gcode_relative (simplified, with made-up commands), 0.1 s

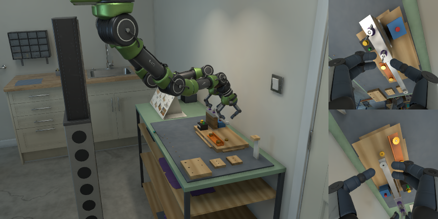R 693 16 171, -5 -2 -100, -96 27 5, 32, tips 0 -25 129, 12 24 130, -12 24 130. L 694 197 179, -6 4 -100, 83 -55 -7, 26, tips 0 22 129, 12 -21 131, -12 -21 131. Base. Camera -46 -1343 778, 24 91 -34, 96 -27 -3

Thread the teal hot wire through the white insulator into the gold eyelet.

T1 G91 G1 X0.1 Y-0.3 Z14.0 A0.0 B0.0 C0.0 S27.9
T1 M100 (thumb) 0.0 3.7 0.1
T1 M100 (index) 0.0 -4.1 0.1
T1 M100 (middle) 0.0 -2.9 -0.1
T2 G91 G1 X2.5 Y5.8 Z9.8 A0.0 B0.0 C0.0 S26.6
